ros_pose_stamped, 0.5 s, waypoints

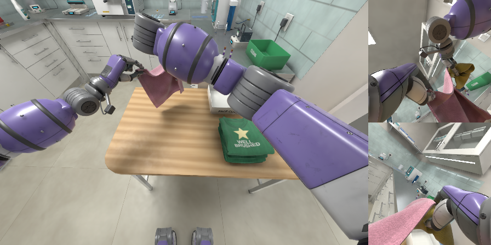R 679 -13 1094, 42 -31 -85, 69 -50 52, 5, tips 15 32 123, 16 60 124, 6 45 62, -10 43 56. L 612 167 1066, 73 -53 -43, -34 25 -90, 0, tips 16 -39 123, 17 -54 124, 7 -45 63, -10 -43 56. Base. Head 0 52. Camera 161 0 1309, 62 0 -78, 0 -100 0
right_pose: {position: {x: 0.6786, y: -0.0129, z: 1.0942}, orientation: {x: 0.857, y: 0.438, z: 0.123, w: 0.242}}
right_gripper: {position: 0.0054}
right_thumb: {thumb_x: 0.0149, thumb_y: 0.0322, thumb_z: 0.1233}
right_index: {index_x: 0.0157, index_y: 0.0599, index_z: 0.1241}
right_middle: {middle_x: 0.0065, middle_y: 0.0453, middle_z: 0.0621}
right_ring: {ring_x: -0.0099, ring_y: 0.0427, ring_z: 0.0557}
left_pose: {position: {x: 0.6117, y: 0.1667, z: 1.0664}, orientation: {x: -0.382, y: 0.754, z: -0.476, w: 0.244}}
left_gripper: {position: 0.0000}
left_thumb: {thumb_x: 0.0161, thumb_y: -0.0386, thumb_z: 0.1234}
left_index: {index_x: 0.0173, index_y: -0.0538, index_z: 0.1243}
left_middle: {middle_x: 0.0066, middle_y: -0.0449, middle_z: 0.0626}
left_ring: {ring_x: -0.0099, ring_y: -0.0429, ring_z: 0.0557}
base: {forward: 0.0000, left: 0.0000, turn_left: 0.000}
head: {pan: -0.002, tilt: 0.902}

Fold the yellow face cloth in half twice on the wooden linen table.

right_pose: {position: {x: 0.6899, y: -0.0157, z: 1.0754}, orientation: {x: 0.869, y: 0.433, z: 0.107, w: 0.213}}
right_gripper: {position: 0.0000}
right_thumb: {thumb_x: 0.0164, thumb_y: 0.0425, thumb_z: 0.1203}
right_index: {index_x: 0.0169, index_y: 0.0514, index_z: 0.1215}
right_middle: {middle_x: 0.0065, middle_y: 0.0453, middle_z: 0.0625}
right_ring: {ring_x: -0.0098, ring_y: 0.0427, ring_z: 0.0556}
left_pose: {position: {x: 0.6601, y: 0.2020, z: 1.0720}, orientation: {x: -0.360, y: 0.810, z: -0.423, w: 0.189}}
left_thumb: {thumb_x: 0.0161, thumb_y: -0.0487, thumb_z: 0.1199}
left_index: {index_x: 0.0184, index_y: -0.0452, index_z: 0.1211}
left_middle: {middle_x: 0.0065, middle_y: -0.0447, middle_z: 0.0632}
left_ring: {ring_x: -0.0099, ring_y: -0.0429, ring_z: 0.0556}
base: {forward: -0.0001, left: 0.0000, turn_left: 0.000}
